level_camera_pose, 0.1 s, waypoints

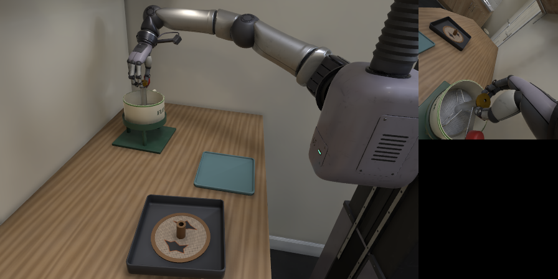R -190 294 802, 1 100 0, -41 1 -91, 27, tips 12 19 105, 20 58 106, 6 59 105, -8 34 55. Base. Camera 1359, 4 52 85, 100 -7 0
R453574450501600500459501409027t500500500i500500500m500500500r500500500 B500500500

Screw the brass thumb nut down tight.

R453573451500600501456501410023t501500500i500500499m500495500
